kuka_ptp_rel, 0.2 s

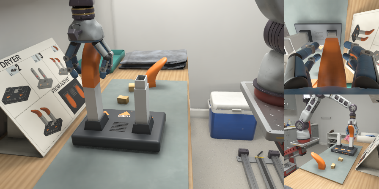R joints -13 31 91 1 57 13, 853 132 231, 0 1 -100, 100 -1 0, 64, tips 18 -40 146, 18 40 147, -18 40 146, -18 -41 146. Torso joints 430. Base. Camera 594 792 473, 15 -89 -42, -99 -15 -4

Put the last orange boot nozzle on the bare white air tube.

PTP_REL {A1 0.00, A2 -1.72, A3 -2.22, A4 -0.03, A5 3.94, A6 0.05}
GRIP(68.1)
SET_thumb({thumb_x 0.0, thumb_y -1.7, thumb_z 0.0})
SET_index({index_x 0.0, index_y 1.6, index_z 0.0})
SET_middle({middle_x 0.0, middle_y 1.6, middle_z 0.0})
SET_ring({ring_x 0.0, ring_y -1.5, ring_z -0.2})
